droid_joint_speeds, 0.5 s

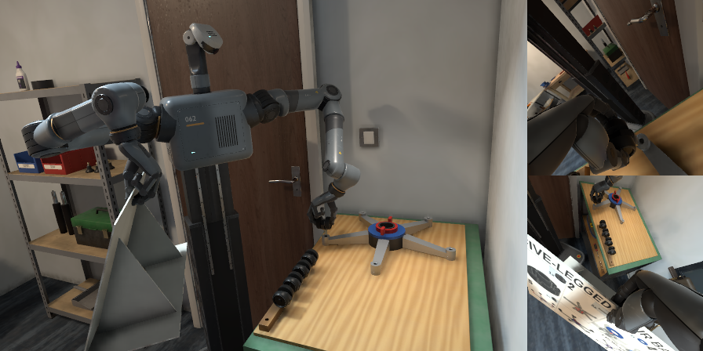R joints 53 81 -33 117 102 -99 -27, 482 -292 1284, -11 -49 -87, 18 85 -50, 0, tips 17 40 123, 24 53 125, 6 53 124, -14 43 56. L joints -36 90 -13 125 102 -65 -123, 175 376 944, 1 0 -100, 70 72 0, 45, tips 16 -15 124, 26 -76 125, 6 -77 124, -14 -43 57. Torso joints 854. Base. Camera 1372 -295 1545, -90 33 -28, 37 92 -10

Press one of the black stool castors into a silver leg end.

[0.00, 0.00, 0.00, 0.00, 0.00, 0.00, 0.00, 1.00, 0.000, 0.000, 0.000, 0.000, 0.000, 0.000, 0.000, 0.000, 0.000, 0.000, 0.000, 0.000, 0.06, -0.09, -0.09, -0.09, -0.03, -0.06, -0.06, 0.69, -0.006, 0.036, 0.031, 0.003, -0.020, 0.010, 0.000, -0.019, 0.012, 0.000, -0.002, -0.002, 0.000, 0.000, 0.000, 0.000]
